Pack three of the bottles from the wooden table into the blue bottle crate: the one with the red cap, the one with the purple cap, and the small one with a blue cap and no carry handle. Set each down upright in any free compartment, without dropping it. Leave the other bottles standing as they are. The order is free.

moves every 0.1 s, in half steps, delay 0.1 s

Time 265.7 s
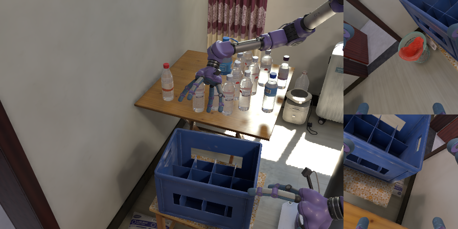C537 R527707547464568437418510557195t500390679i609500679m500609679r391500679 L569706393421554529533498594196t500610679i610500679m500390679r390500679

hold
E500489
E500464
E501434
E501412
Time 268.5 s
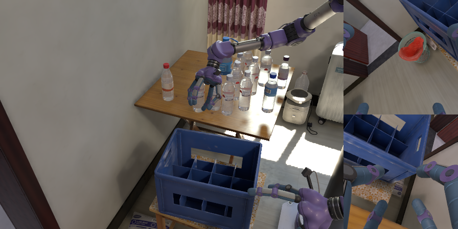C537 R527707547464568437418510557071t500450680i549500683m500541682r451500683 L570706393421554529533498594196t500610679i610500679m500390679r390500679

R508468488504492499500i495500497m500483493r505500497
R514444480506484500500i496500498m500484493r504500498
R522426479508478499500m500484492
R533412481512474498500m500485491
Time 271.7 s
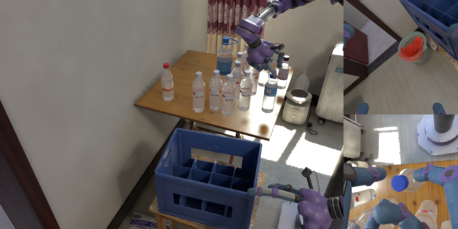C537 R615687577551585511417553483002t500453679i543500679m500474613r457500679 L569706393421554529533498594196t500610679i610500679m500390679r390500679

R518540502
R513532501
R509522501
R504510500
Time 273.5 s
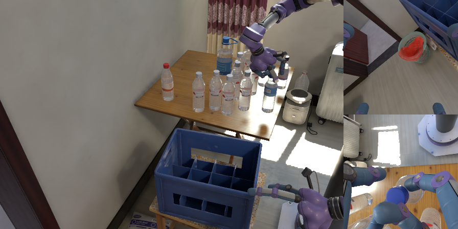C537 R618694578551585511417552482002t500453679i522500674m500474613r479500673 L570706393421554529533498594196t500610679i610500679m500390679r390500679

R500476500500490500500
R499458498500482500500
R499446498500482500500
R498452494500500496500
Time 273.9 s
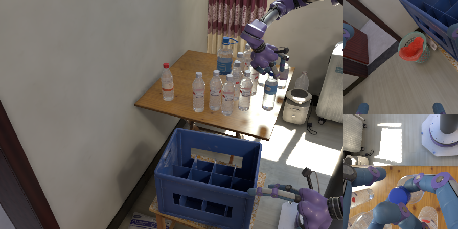C537 R618688578550585515418552475002t500453679i521501673m500474613r480501673 L569706393421554529533498594196t500610679i610500679m500390679r390500679

R493466488502520493500
R487478477500532494500
R483486468501538497500
R479490461500540500500
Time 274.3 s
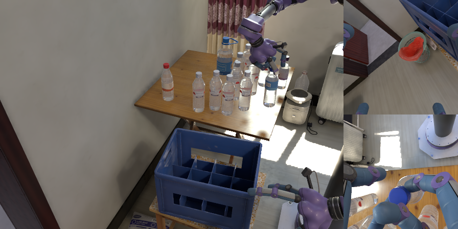C537 R616681574554584508417555488002t500453679i521502673m500474613r480501673 L569706393421554529533498594196t500610679i610500679m500390679r390500679

R473490457501538502500
R468490457501538502500
R463490459499538503500
R458488463498538501500
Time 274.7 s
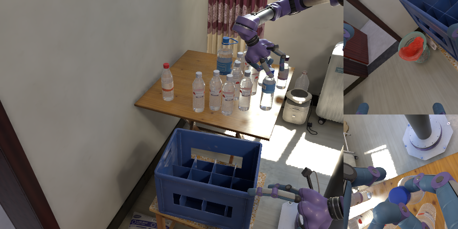C537 R610680564554584492417554513002t500453679i521502673m500474613r480501673 L569706393421554529533498594196t500610679i610500679m500390679r390500679

R454486464500538500500
R448484466500538500500
R445482468498540501500
R439482470498540501500
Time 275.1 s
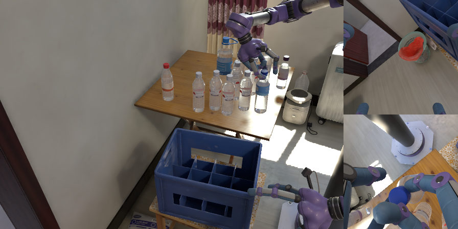C537 R600677556549584477424554536002t500453679i521502673m500474613r480501673 L569706393421554529533498594196t500610679i610500679m500390679r390500679

R435484470500538500500
R430484469500538500500
R428484468498538501500
R422484466498538501500
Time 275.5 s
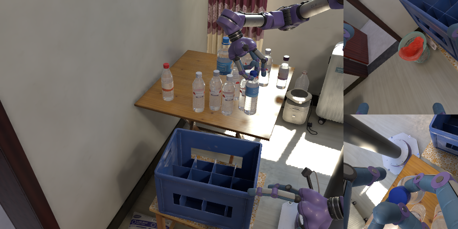C537 R585674550541583464438555556002t500453679i521502673m500474613r480501673 L569706393421554529533498594196t500610679i610500679m500390679r390500679

R417484462497538499500
R412482457497538499500
R407482452495538498500
R406482446493534498500
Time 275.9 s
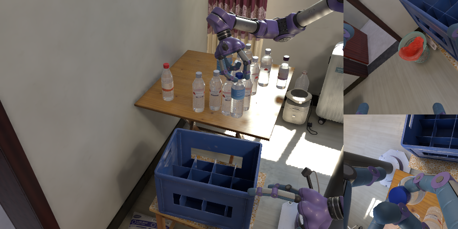C537 R567670541531582452457558570002t500453679i521502673m500474613r480501673 L569706393421554529533498594196t500610679i610500679m500390679r390500679

R408484439491530499500
R415486430491526499500
R421488423494522500500
R432494413496516501500
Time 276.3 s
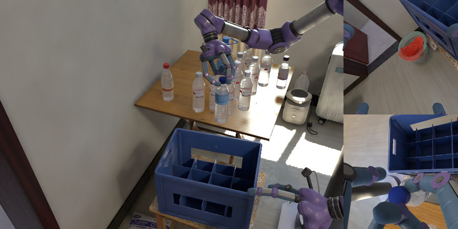C537 R547668526522577441474563573002t500453679i521502673m500474613r480502673 L569706393421554529533498594196t500610679i610500679m500390679r390500679

R445500403496512501500
R458514398499504503500
R471526398501498504500
R487542400504494505500
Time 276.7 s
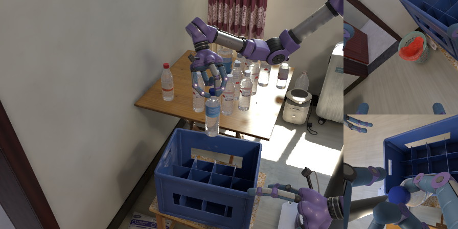C537 R536670506520576438479565573002t500453679i521502673m500474613r480502673 L569706393421554529533498594196t500610679i610500679m500390679r390500679

R501558408504490505500
R511572418504488505500
R518584431504486505500
R523590442504486505500
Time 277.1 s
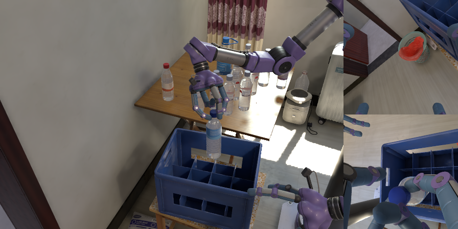C537 R538685485524579443471562573002t500453679i521502673m500474613r480502673 L569706393421554529533498594196t500610679i610500679m500390679r390500679

R524592452503486503500
R520584464503488503500
R516572475503492503500
R510552487501496504500
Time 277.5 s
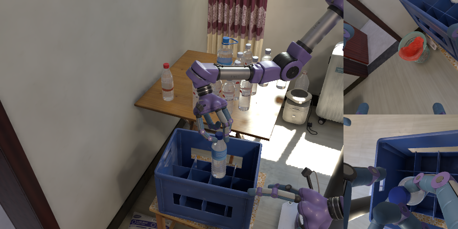C537 R542702477528580447464560572002t500453679i521502673m500474613r480501673 L569706393421554529533498594196t500610679i610500679m500390679r390500679

R505536496
R501518502501500502500
hold
R500496500
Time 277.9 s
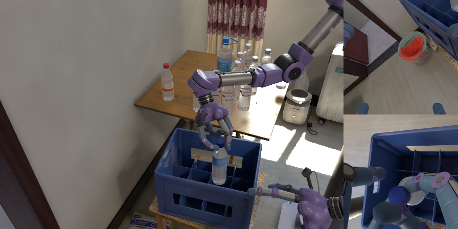C537 R543709476528581448463559571002t500453679i521502673m500474613r480501673 L569706393421554529533498594196t500610679i610500679m500390679r390500679

hold
R500498500
hold
R502504499
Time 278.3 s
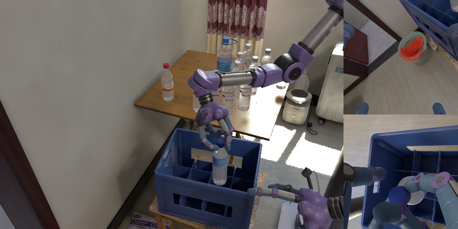C537 R543709475527581448463559572002t500453679i521502673m500474613r480501673 L569706393421554529533498594196t500610679i610500679m500390679r390500679

R504514499
R506524498
R506532498
R504540499500498500500
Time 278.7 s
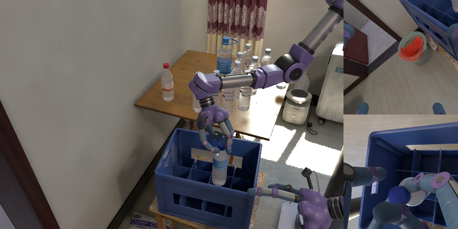C537 R544713475527581448463559572002t500453679i521502673m500474613r480501673 L569706393421554529533498594196t500610679i610500679m500390679r390500679

R502550499
R499562498
R499574498
R501574497
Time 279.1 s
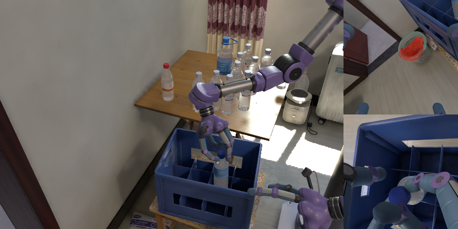C537 R544726475529581448462559571002t500453679i521502673m500474613r480501673 L569706393421554529533498594196t500610679i610500679m500390679r390500679

R502566499
R500550500
R498534501
R498524501
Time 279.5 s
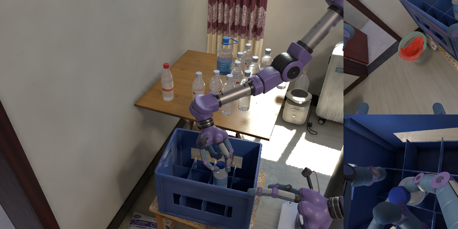C537 R544739474529580448462559571002t500453679i521502673m500474613r480501673 L569706393421554529533498594196t500610679i610500679m500390679r390500679

R498518501
R500512500
hold
hold
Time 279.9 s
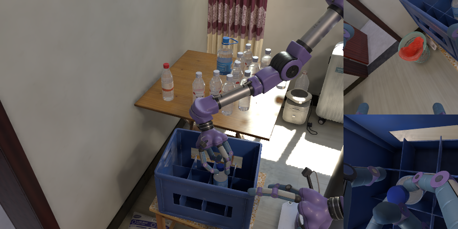C537 R544742474528581448462559571002t500453679i521499673m500474613r480498672 L570706393421554529533498594196t500610679i610500679m500390679r390500679

Ri507500499r493500499
Rr493501499
Ri508501499r492501499
R502504499i508501499r492501499
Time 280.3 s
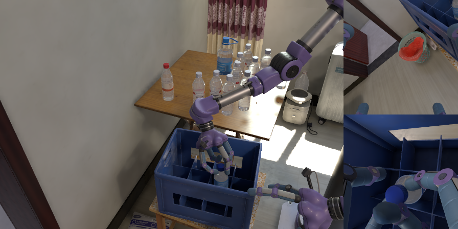C537 R544743474528581448462559571002t500453679i525499671m500474613r475498671 L569706393421554529533498594196t500610679i610500679m500390679r390500679

Ri511501502r489501502
Ri513500503r487501503
Ri513500504r487500504
hold
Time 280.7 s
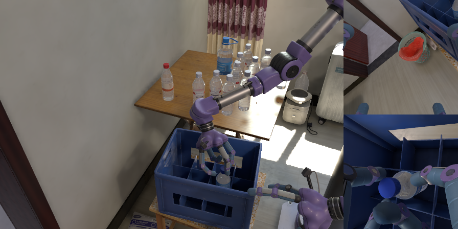C537 R544743474528581448462559571002t500453679i538500673m500474613r463499673 L570706393421554529533498594196t500610679i610500679m500390679r390500679

hold
hold
R498486505500502500500
R495470510500506500500
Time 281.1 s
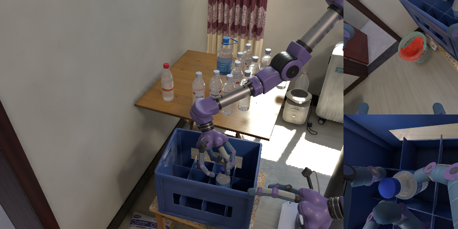C537 R544743474528581448462559571002t500453679i544500675m500474613r457499675 L569706393421554529533498594196t500610679i610500679m500390679r390500679

R492456518499510498500
R487446527499514498500r500500501
R476440548499518498500i499500502r500501502
R468440568499522496500i498500503r501501503
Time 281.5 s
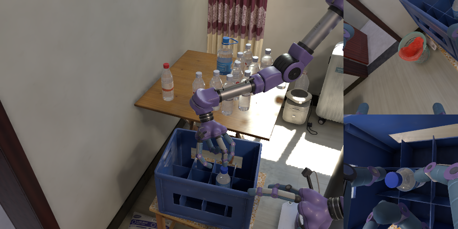C537 R542732479523581446469559574002t500453679i544500675m500474613r456499675 L569706393421554529533498594196t500610679i610500679m500390679r390500679

R461446582499524496500
R456450586499526498500r501500502
R455454588499526498500i499500501r501500501
R455454588497526499500
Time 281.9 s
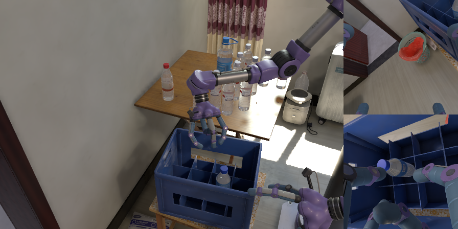C537 R533721496514580442484560579002t500453679i542500678m500474613r457500678 L570706393421554529533498594196t500610679i610500679m500390679r390500679

R455454588498526501500
R457452588500526500500
R459452587500526500500
R459454587500526500500
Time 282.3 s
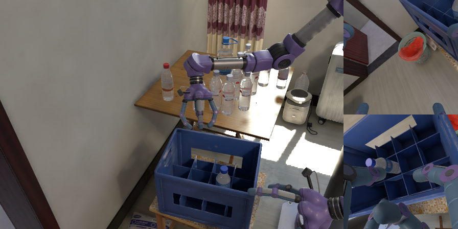C537 R523710515502580440500560580002t500453679i542500679m500474613r457500679 L570706393421554529533498594196t500610679i610500679m500390679r390500679

R459454589500526500500
R460454591500526500500
R464454591500526500500
R467456592500526500500
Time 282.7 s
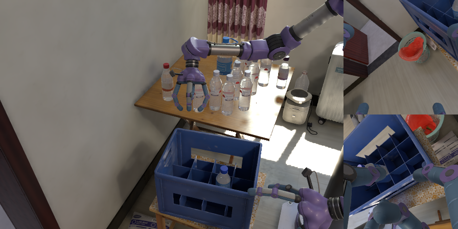C537 R514700535491580441515560579002t500453679i542500679m500474613r457500679 L570706393421554529533498594196t500610679i610500679m500390679r390500679

R470458593501528502500
R470458595501528502500
R475460597501528502500
R478462599498528501500
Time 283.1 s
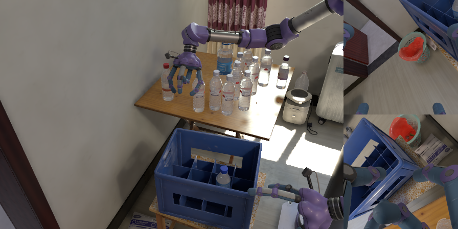C537 R507691555478580444531560574002t500453679i542500679m500474613r457500679 L570706393421554529533498594196t500610679i610500679m500390679r390500679

R483464599498528501500
R483464599501528502500
R487466599501528502500
R488466601501530502500
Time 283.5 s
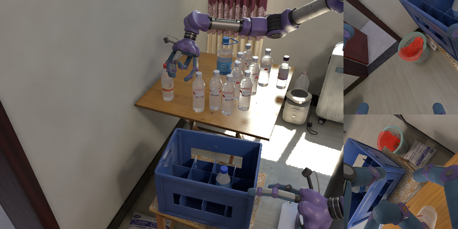C537 R502683577467580450545560566002t500453679i542500679m500474613r457500679 L570706393421554529533498594196t500610679i610500679m500390679r390500679

R491472604501530502500
R493476604501530502500
R494486605499530503500
R495496605499532503500
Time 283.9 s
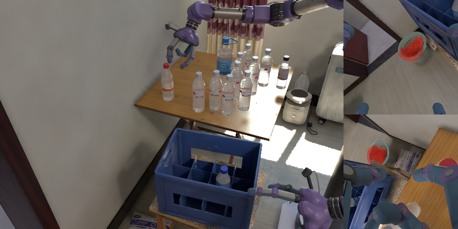C537 R500677600456579458558561554002t500453679i542500679m500474613r457500679 L570706393421554529533498594196t500610679i610500679m500390679r390500679

R494510595501530502500
R491522576501526502500
R485528544501516502500
R485528517500508500500
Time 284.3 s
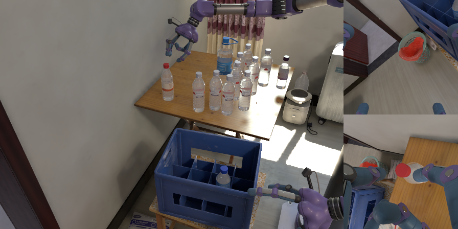C537 R498680619447579468567562541002t500453679i542500679m500474613r458500679 L570706393421554529533498594196t500610679i610500679m500390679r390500679

R489518500
hold
hold
R500500500
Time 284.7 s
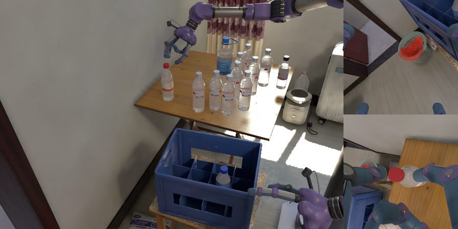C537 R496683620447579469568562539002t500453679i542500679m500474613r458500679 L570706393421554529533498594196t500610679i610500679m500390679r390500679

R498502501
R495508498
R486514492
R478524487503502501500
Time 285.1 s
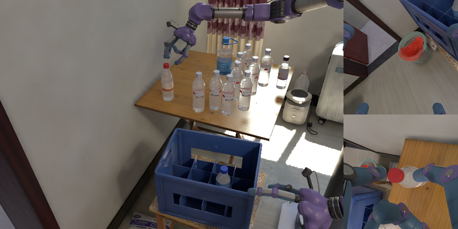C537 R495684619447579469568562539002t500453679i542500679m500474613r458500679 L570706393421554529533498594196t500610679i610500679m500390679r390500679

R469534482
R469536482
R472536483
R480528488
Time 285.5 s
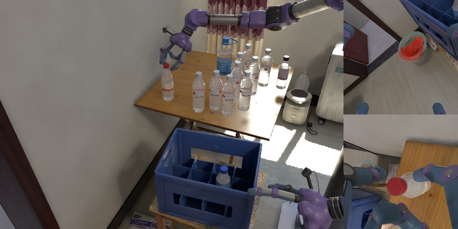C537 R489691616446579470568562539002t500453679i542500679m500474613r458500679 L569706393421554529533498594196t500610679i610500679m500390679r390500679

R486520492
R492510497
hold
hold
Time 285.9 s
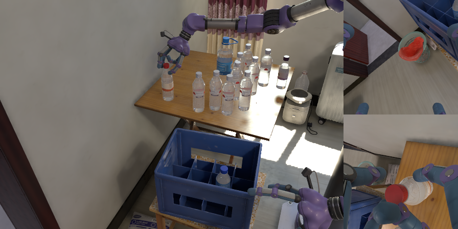C537 R487695614446579470568562539002t500453679i542500679m500474613r458500679 L569706393421554529533498594196t500610679i610500679m500390679r390500679

hold
Ri492500501r508500501
hold
Ri483500494r516500494
Ri483500493r517500493
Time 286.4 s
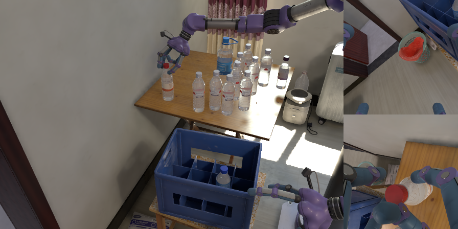C537 R487695614446579470568562539002t500453679i536500680m500474613r464500679 L569706393421554529533498594196t500610679i610500679m500390679r390500679

Ri484500493r516500493
Ri486500493r514500494
Ri485500492r514500493
Ri485501491r515500491
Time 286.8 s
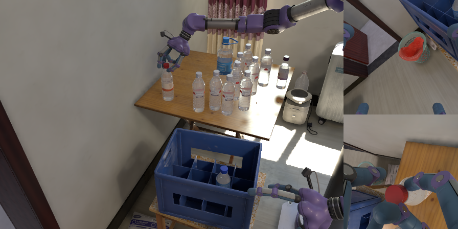C537 R487695614446579470568562539002t500453679i522500673m500474613r478500673 L569706393421554529533498594196t500610679i610500679m500390679r390500679

hold
hold
R502488499500498500500
R501474497500494500500r514501491
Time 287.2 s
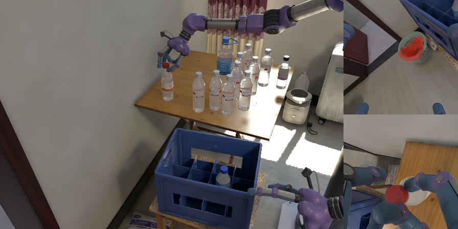C537 R487694614446579470568561540002t500453679i521501673m500474613r479500673 L569706393421554529533498594196t500610679i610500679m500390679r390500679

R500456489500490500500i486498492r514499491
R501442476500486500500
R503436452499482498500
R505442429501478497500
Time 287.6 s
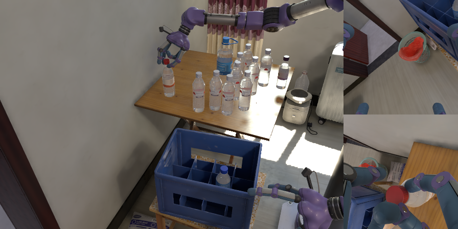C537 R487685611449579466565561545002t500453679i521501673m500474613r479501673 L569706393421554529533498594196t500610679i610500679m500390679r390500679

R507452412501476497500
R510460404501476497500
R510466399499476498500
R512468399499476498500
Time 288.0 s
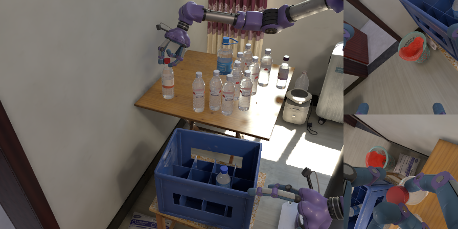C537 R489676591456580459557560557002t500453679i521501673m500474613r479501673 L569706393421554529533498594196t500610679i610500679m500390679r390500679

R512472397501476497500
R513474396501476497500
R514476398499476498500
R516478397499476498500
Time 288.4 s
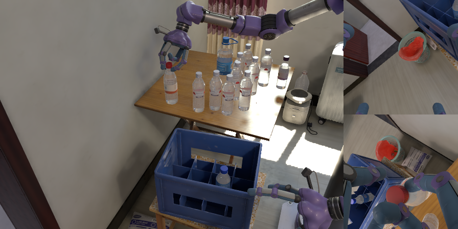C537 R492670569465581453547559566002t500453679i521501673m500474613r479501673 L569706393421554529533498594196t500610679i610500679m500390679r390500679

R516482397501476497500
R518484397501478497500
R521486398499478498500
R522488397500478500500
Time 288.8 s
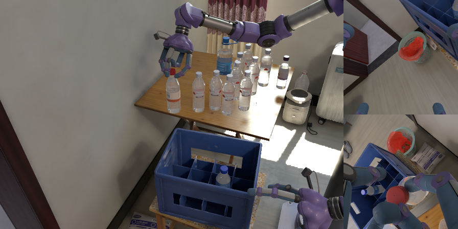C537 R496667546474582448535558574002t500453679i521501673m500474613r479501673 L569706393421554529533498594196t500610679i610500679m500390679r390500679

R522492397502480499500
R525498398501480497500
R528506399501480497500
R528516401502480499500
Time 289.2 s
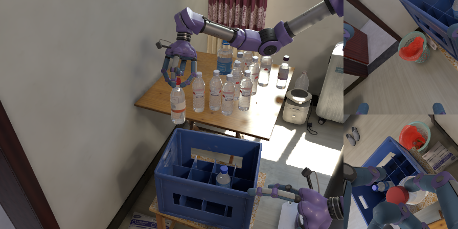C537 R502667524483582446524557579002t500453679i521501673m500474613r479501673 L569706393421554529533498594196t500610679i610500679m500390679r390500679

R532530406502482499500
R535544413502484499500
R534558421502484499500
R533564425502484499500
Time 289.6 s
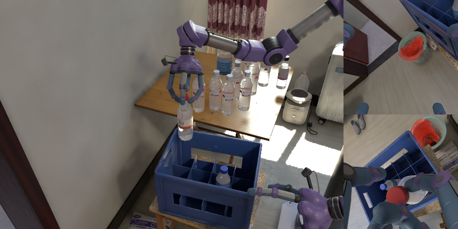C537 R509675504491583445513555582002t500453679i521501673m500474613r479501673 L569706393421554529533498594196t500610679i610500679m500390679r390500679

R534572433502486499500
R536574437502488499500
R533576442502490499500
R530576450502490499500
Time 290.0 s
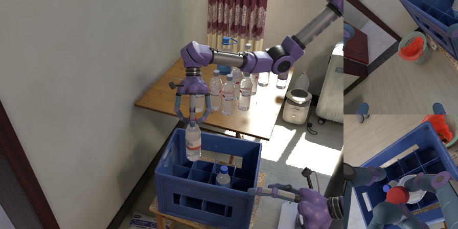C537 R516691489497584446505554584002t500453679i521501673m500474613r479501673 L569706393421554529533498594196t500610679i610500679m500390679r390500679

R522572463500492500500
R514562475501494502500
R510546487
R505530496
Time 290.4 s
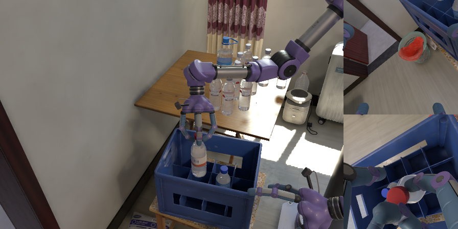C537 R521706482500585447500553585002t500453679i521501673m500474613r479501673 L569706393421554529533498594196t500610679i610500679m500390679r390500679

R502514499500500500500
hold
hold
hold
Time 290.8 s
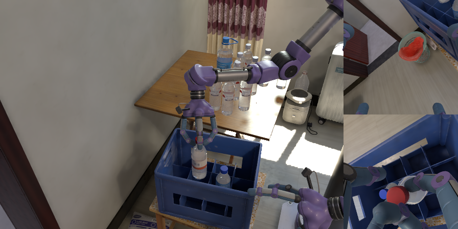C537 R521710481500585447500553585002t500453679i521501673m500474613r479501673 L569706393421554529533498594196t500610679i610500679m500390679r390500679

R497508499
R494520496
R494530496
R497534497
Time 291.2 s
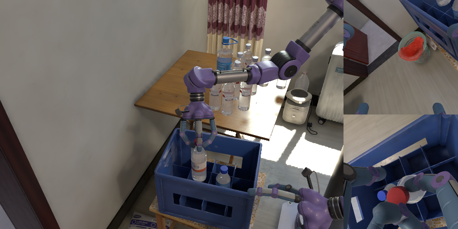C537 R520713481500585447500553585002t500453679i521501673m500474613r479501672 L569706393421554529533498594196t500610679i610500679m500390679r390500679

R500546500
R501556504
R503568507
R504574509
